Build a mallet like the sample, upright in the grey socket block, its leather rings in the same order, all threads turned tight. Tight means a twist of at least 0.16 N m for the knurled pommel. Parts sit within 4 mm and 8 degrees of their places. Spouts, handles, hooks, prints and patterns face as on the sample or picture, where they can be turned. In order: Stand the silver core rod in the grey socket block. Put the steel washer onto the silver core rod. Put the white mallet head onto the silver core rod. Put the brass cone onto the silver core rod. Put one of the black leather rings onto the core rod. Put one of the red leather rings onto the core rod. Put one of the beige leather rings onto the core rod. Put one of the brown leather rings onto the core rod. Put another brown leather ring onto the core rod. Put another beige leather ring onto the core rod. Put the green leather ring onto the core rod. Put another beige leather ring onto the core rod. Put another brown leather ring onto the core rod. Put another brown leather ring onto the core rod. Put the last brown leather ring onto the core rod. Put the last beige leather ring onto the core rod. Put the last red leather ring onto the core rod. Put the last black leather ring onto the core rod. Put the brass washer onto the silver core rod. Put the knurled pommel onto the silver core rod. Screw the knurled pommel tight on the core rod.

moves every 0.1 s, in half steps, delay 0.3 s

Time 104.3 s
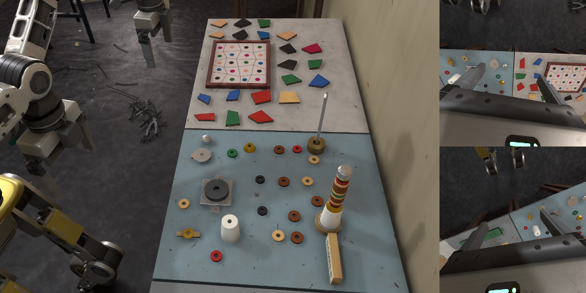C548 R426634359500600500528500596110e392591297 L457638460500600500529500596110e391595485

hold
B505500503
B516500509
B531500518
B545501526
R504502500 B554502531
L502502501 B557502533
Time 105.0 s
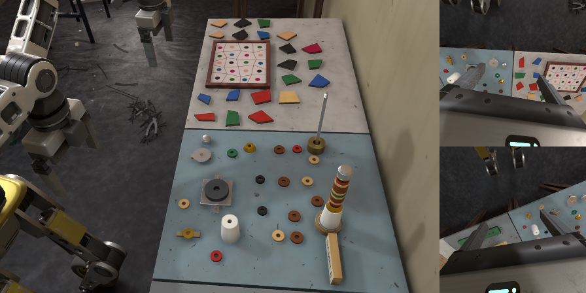C548 R430634360500600500527500596110e395591297 L459638460500600500527500596110e392595485

B555502532
B547501527
B535500520
B519500512
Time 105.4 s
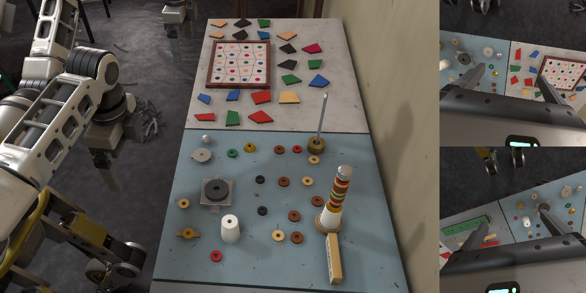C548 R455634362500600500518500598110e423591296 L474638465500600500518500598110e404596483

hold
R496498500
L498498499
hold
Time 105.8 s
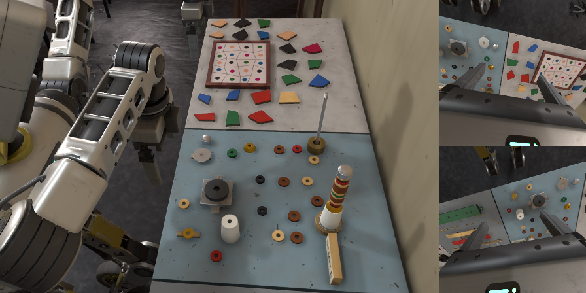C548 R468634365500600500512500599110e444591298 L482638469500600500513500599110e412596483

hold
hold
hold
hold
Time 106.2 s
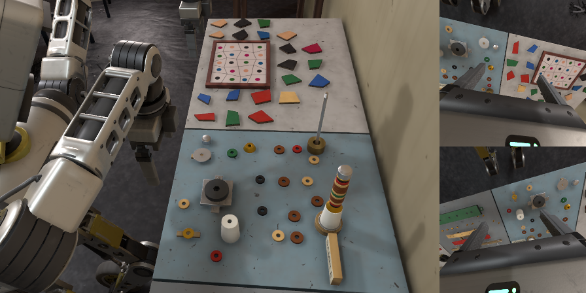C548 R467634365500600500513500599110e444591298 L482638469500600500513500599110e412595483

L504502500499500497500
L508504502498500495500
L512508502497500492500
L517510502497500487500e495506506
L521510502497500485500e493506505
L526512502496498482500e494512508
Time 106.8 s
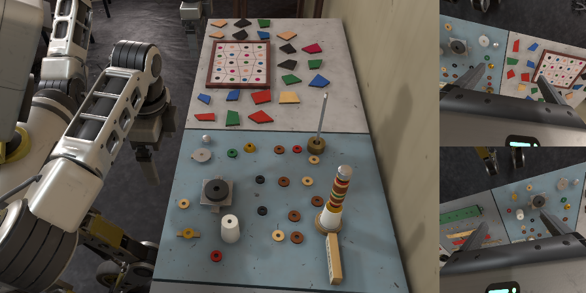C548 R468634365500600500513500599110e444591298 L483638469503600499513500599110e412596483

L533512501495498479500e492516512
L536512500494500477500e491518513
L538512500493502474500e491520513
L544512498492500471500e490524515
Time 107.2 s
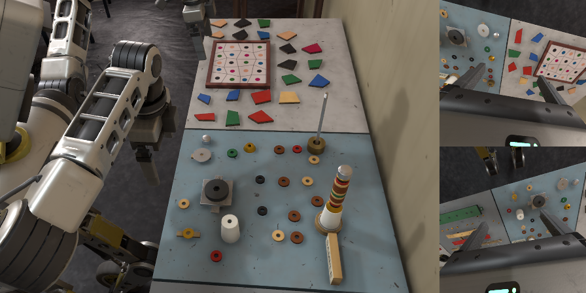C548 R468634365500600500513500599110e444592298 L488641469515599497512502599110e410598485

L549508496492500467500e490526515
L553504493491502464500e492530516
L554500492491504461500e492532516
L556494491492504460500e492534516
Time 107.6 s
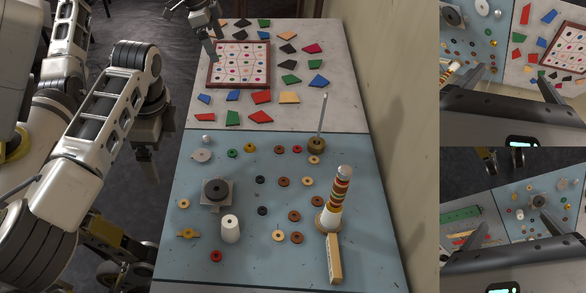C548 R468634365500600500513500599110e444591298 L497643469534594491513504599110e409602488

L557486489493504456500e494538517
L560478488496504451500e494540517
L561470491499506445500
L558458496505506442500
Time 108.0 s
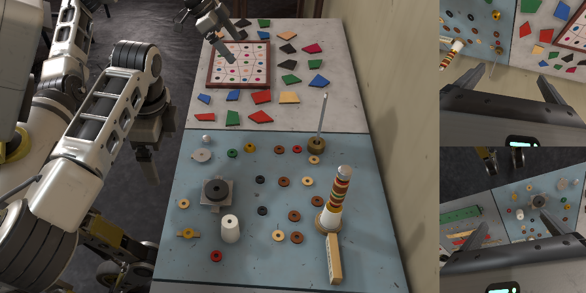C548 R468634365500600500513500599110e444592298 L509643467560579485517506598110e407609491

L551450502512506441500e497536510
L541446503519508445500e502540510
L532448503526508450500e505536507
L525448504530506455500e504524505
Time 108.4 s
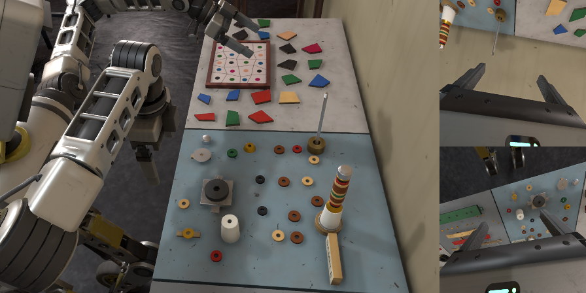C548 R468634365500600500513500599110e444591298 L522635466585549483522496597110e406617494

L518450500532508456500e503520504
L513452493535510457500e503520504
L506456485537510458500
L501460476538512461500
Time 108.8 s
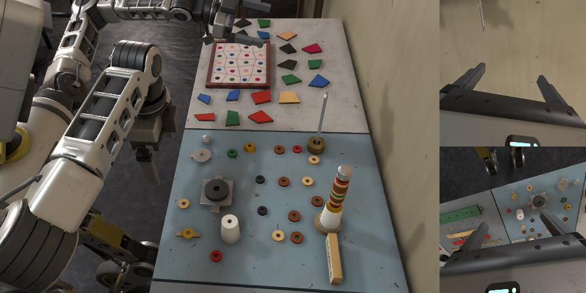C548 R468634365500600500513500599110e444592298 L528624466597519484522468592110e407625496

L498464465542514463500
L493472456543516464500
L489480447544520467500
L485488441545522469500
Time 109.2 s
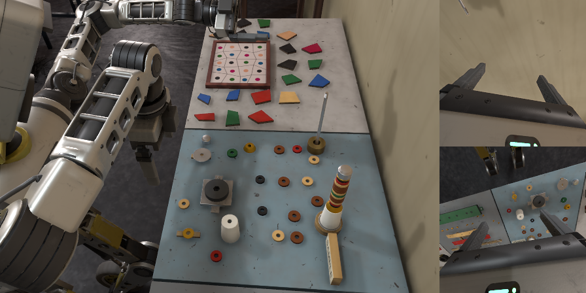C548 R468634365500600500513500599110e444592298 L529614461596492475514435574110e408631497

L484500435549522471500
L481510432550522474500e515514501
L479522431550524476500e515518501
L478532433552524477500e516516499
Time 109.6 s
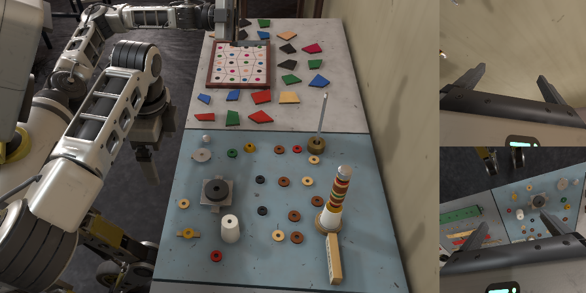C548 R468634365500600500513500599110e444592298 L527611450589482458506414550110e410633497

L481542436553522480500
L482550443554522483500
L483558451555520485500
L487562460556518488500e517506498
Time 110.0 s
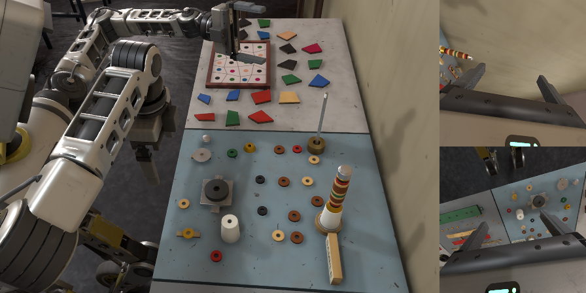C548 R468634365500600500513500599110e444592298 L522617435577488438496401514110e414636497

L490564468556516488500e519506498
L493566478555512490500e517508498
Re499502502 L497568487554510492500e515498497
L502562496552508491500e517494498
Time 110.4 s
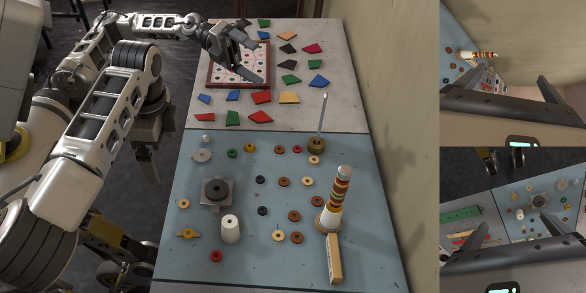C548 R468634365500600500513500599110e444591298 L519629425567509426485405474110e418639496

Re499500502 L504564505558508492500e516492495
L507558513553504493500e516496495
L511550519547502493500e515498497
Re499498502 L511544522544500493500e513496496
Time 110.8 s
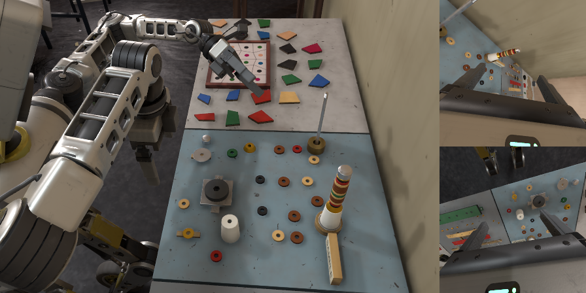C548 R468634365500600500513500599110e444591298 L519643423563533430475423441110e421639495

L513534527542498492500e514496494
L514528530539496493500e512498495
L516522531537496494500e513496493
L516516531535496493500e510494494
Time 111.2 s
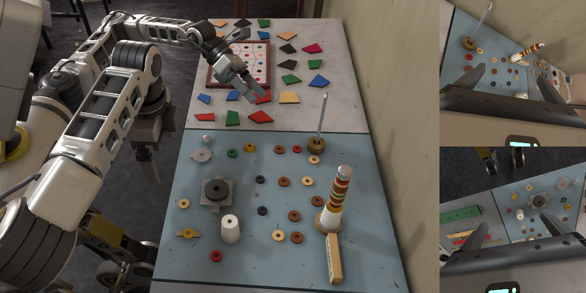C548 R468634365500600500513500599110e443591298 L521654428565554447471453417110e425638494

L515512532532494494500e508494497
Re502506501 L514508530528494494500e508494497
L513506527523494494500
L510500523521494495500
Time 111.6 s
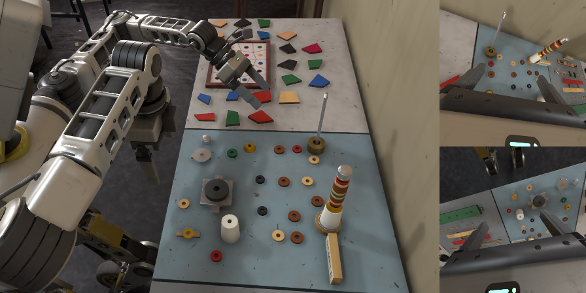C548 R468634365500600500513500599110e444591298 L524658434569562462472475407110e427637493

L508500520518496496500
L508498515513496496500
L506500514511496497500
L504498509508498497500
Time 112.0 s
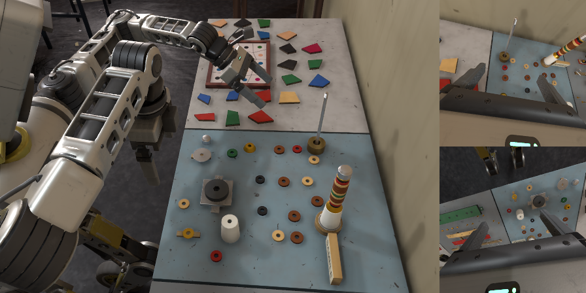C548 R468634365500600500513500599110e444591298 L527658440573564477476492403110e428636493

L502498505
hold
hold
hold
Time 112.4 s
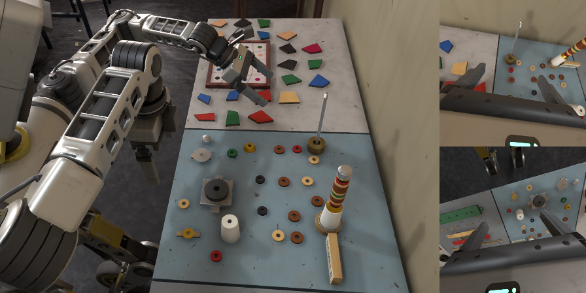C548 R468634365500600500513500599110e444591298 L528658442575564483477500403110e429636492

R505512498501504498460 L507506499500500500460
R512526499504510497460 L515514497500500500460
R521540499510530494470 L526526493500500500460
R525550499517550489500 L536534491500500500475
R528554499523560490500 L547542488e537500481
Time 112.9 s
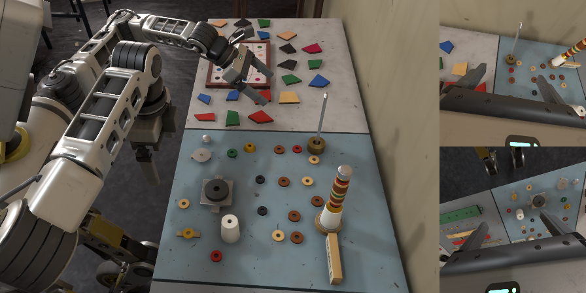C548 R468635365501600500514500599098e444592297 L529658442575564483478500403091e429636492

R527552500528564490500 L554548487
R529550501529566492500e489508461 L557550486
R527550500531566496500e489506465 L557552486
R530550499535564498500 L555548485
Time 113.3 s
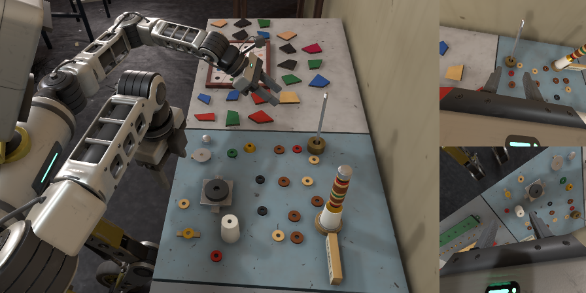C548 R473645364509599510544487589068e444595291 L536666441575564483477500403045e435637490

R530550498537564499500 L551540488
R529548497537562503500 L543530491
R529548497540560505500 L535522493
R529548497543560509500 L525514495
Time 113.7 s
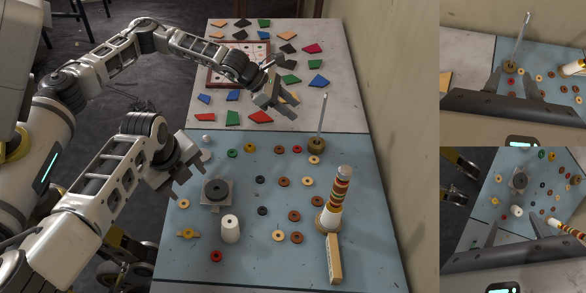C548 R479656365521594526579468553068e442597283 L549676437574564483477500403045e445639484

R530548495545558509500e498518481 L513508496
R530548495545556512500 L505502498
R527548496547554513500 L502500501
R528550494550552517500
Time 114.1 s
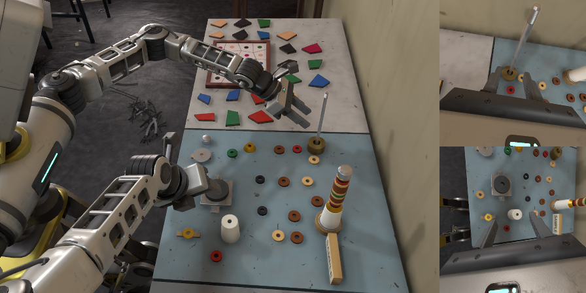C548 R486667364533585540593463502068e442601277 L556682436575564483477500403045e452641479

R528550494549546518500
R527552496540536514500
R524550497529526510500
R518538500515514506500
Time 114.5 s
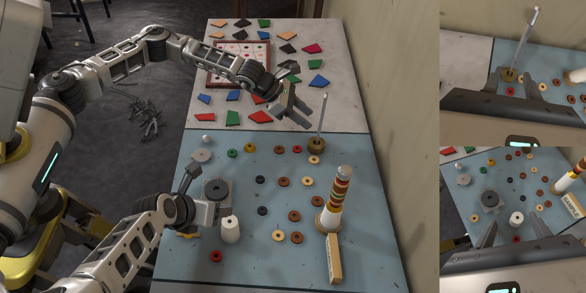C548 R492678363544573553587481455068e443610272 L557682436575564483477500403045e452641478

R510524503
R505512503
hold
R500500500
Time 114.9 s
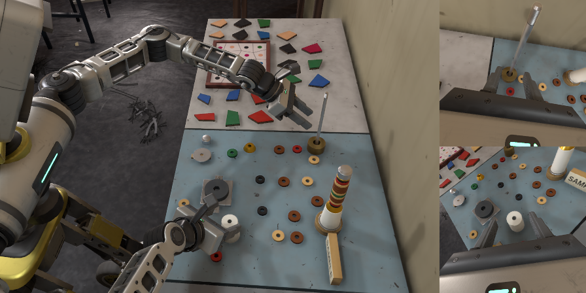C548 R497688362549564559577500436068e445629266 L557682436575564483478500403045e452641478

hold
hold
hold
hold
Re495530488
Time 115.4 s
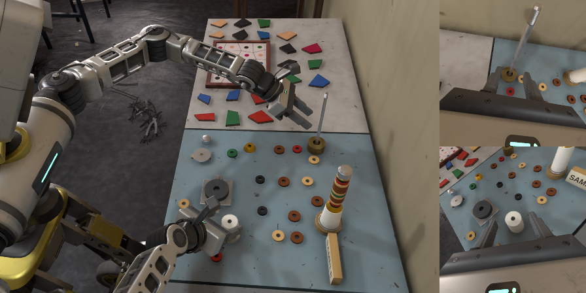C548 R497689363549564559577500436068e446630267 L557682436575564483478500403045e452641478

Re492556485
Re491560486 Le500494500
Re491556491
Re491558495
Re488564496
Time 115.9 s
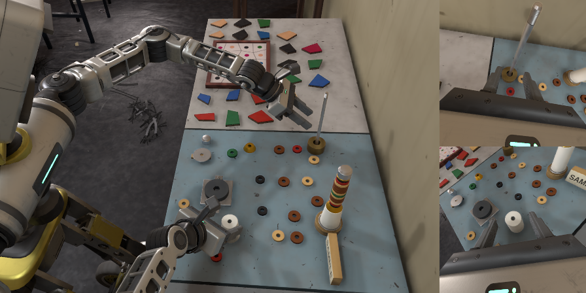C548 R497690363549564559577500436068e445636265 L557682436575564483478500403045e452642478

Re488564501
Re487558503
hold
hold
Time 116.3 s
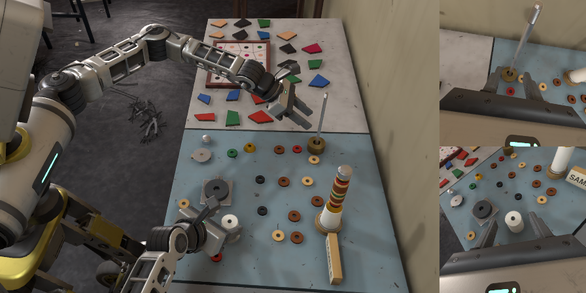C548 R497689363549564559577500436068e442652264 L557682436575564483478500403045e452641478

hold
L505502498
L513506496
L523510494
L531512491
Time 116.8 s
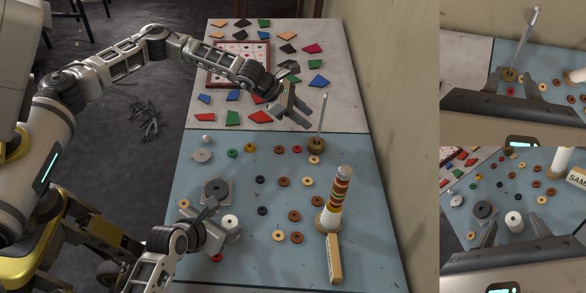C548 R497689363549564559577500436068e441656264 L557682436575564483478500403045e452640478

L533514492502500501500
L530512493
L521508495
L513504497
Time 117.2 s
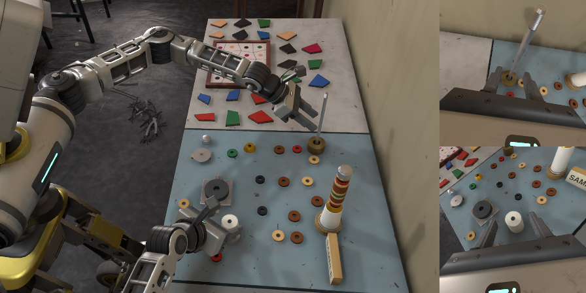C548 R497689363549564559577500436068e442656264 L562684434575564483477500403045e456641474

hold
hold
hold
hold
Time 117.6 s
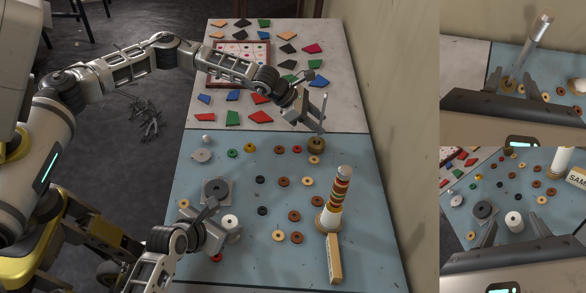C548 R497689363549564559577500436068e442656264 L567686433574565483477500403045e460643470

L500500500500500500460
L500500500500500500460
L500500500500500500460
L500500500500500500486
hold
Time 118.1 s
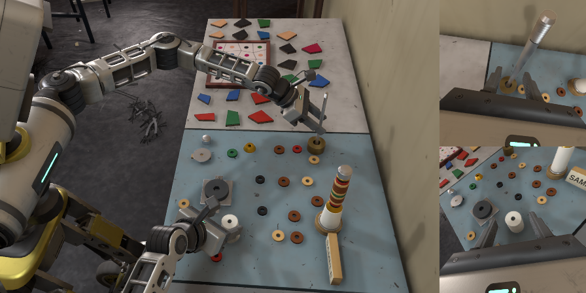C548 R497689363549564559577500436068e442656264 L567686433574565483477500403029e460643470

L500492500
L500480500
L501458498
L496444495
L470442484500502500500
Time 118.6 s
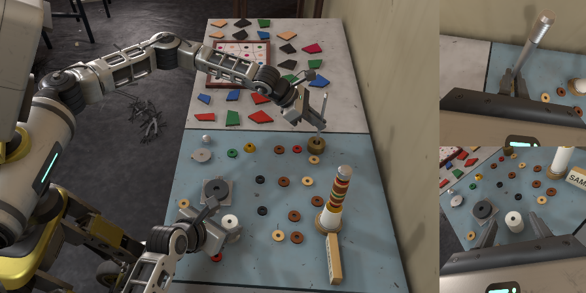C548 R497689363549564559577500436068e442656264 L567685433574565483477500403008e460642470

L443450471500506500500
L425468462500518500500
L418484458500530500500
L418492458498536499500
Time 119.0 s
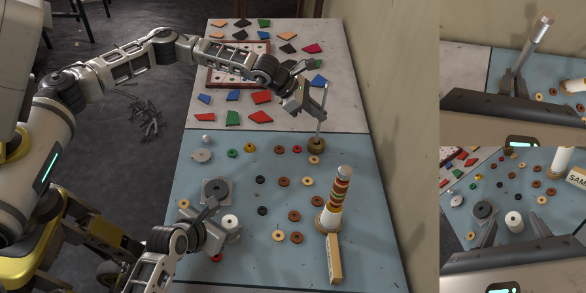C548 R497689363549564559577500436068e442656264 L564676432574565483477500403008e458639472

L418496458497538501500
L421498457499538502500
L423500458500538500500
L423500458500540500500
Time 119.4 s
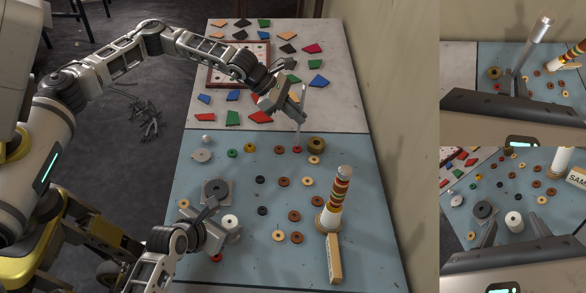C548 R497689363549564559577500436068e442656264 L545671422569564467456501410008e447638482

L420502459500540500500e472498519
L420502459500538500500e476498517
L420504459499538502500e479502514
L422506460499538502500e481506511
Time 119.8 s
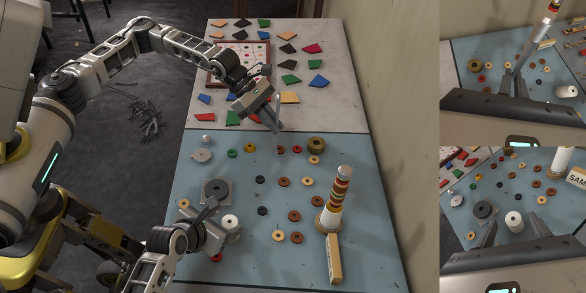C548 R497689363549564559577500436068e441656264 L529670413557565449433501426008e440638487

L422506460500538500500e486502511
L421508461500538500500
L424510461500536500500
L429516463499528502500
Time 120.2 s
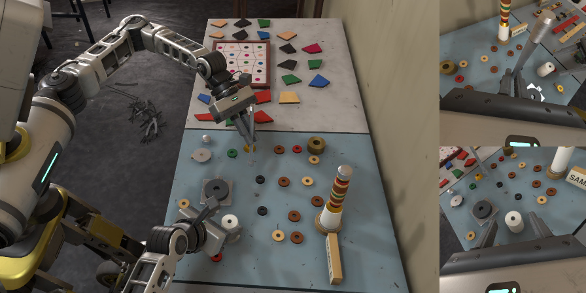C548 R497690363549564559577500436068e442656264 L514671405542565437417500445008e437639489

L435520469499518502500
L456522480500508500500
L479518489
L493510496
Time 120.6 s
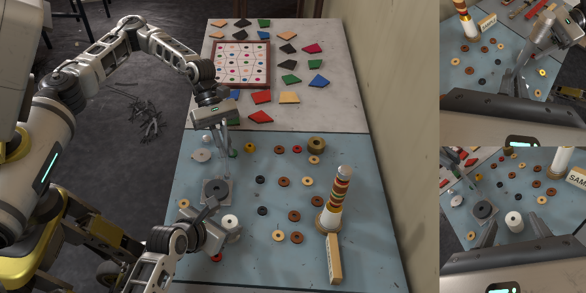C548 R497689363549564559577500436068e442656264 L495674396524565428405500469008e434640490

L498504499
L500500500
hold
hold
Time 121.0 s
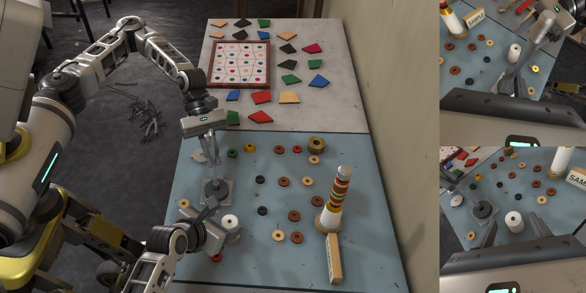C548 R497689363549564559577500436068e442656264 L491677394522565427404500471008e434640490

L500502500
L500504500
L500506500
L500504500
L500508500
L500512500
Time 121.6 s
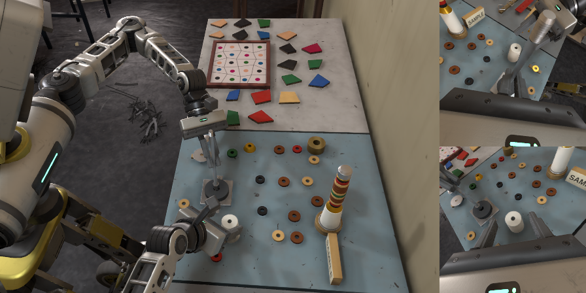C548 R497689363549564559577500436068e442656264 L491678394522565427404500471008e434640490

hold
L500502500
hold
hold
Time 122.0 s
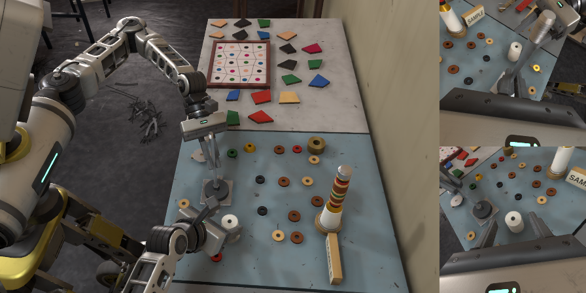C548 R497689363549564559577500436068e442656264 L491680394523565427404500471008e434641490

L500506500
L500512500
L500512500
L500508500
L500506500
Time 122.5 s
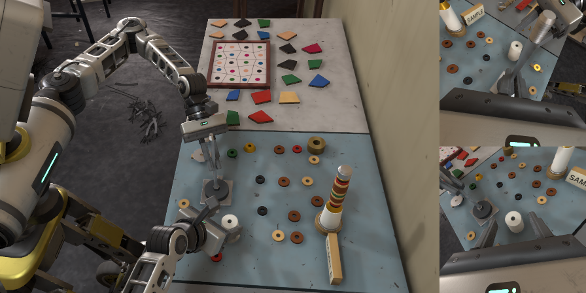C548 R497689363549564559577500436068e442656264 L491681394522565427404500471008e434641490

hold
hold
L500500500500500500540
L500500500500500500540
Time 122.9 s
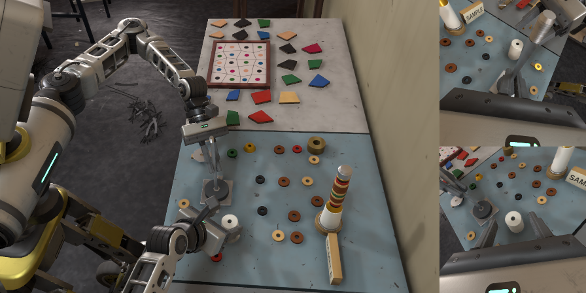C548 R497689363549564559577500436068e442656264 L491683394523565427404500471008e434642490

L500500500500500500540
L500500500500500500532
hold
hold
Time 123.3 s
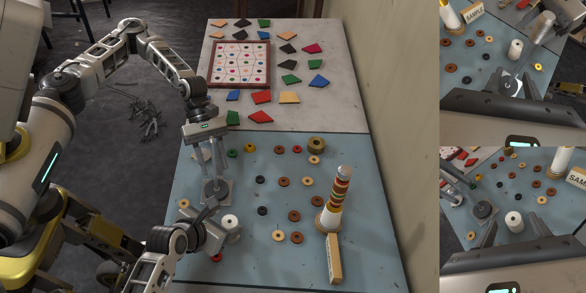C548 R497689363549564559577500436068e442656264 L491683394523565427404500471051e434642490

L499500502
L497498510
L494498520
L491508531
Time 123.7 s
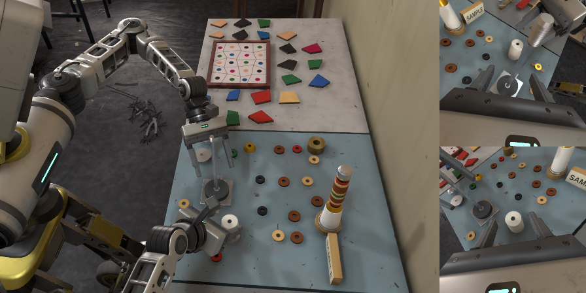C548 R497689363549564559577500436068e442656264 L491683394523565427404500471075e434642490

L491522545
L484534566500494500500
L474538586500488500500
L469536594500486500500
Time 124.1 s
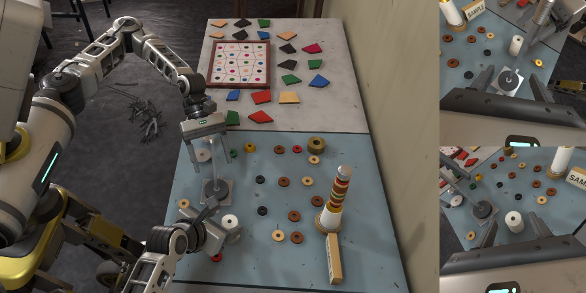C548 R497689363549564559577500436068e442656264 L489684399523565427404500471075e430641492

L469532594500486500500
L473530583500486500500
L477528567499490502500e446490504
L487524543e470500502
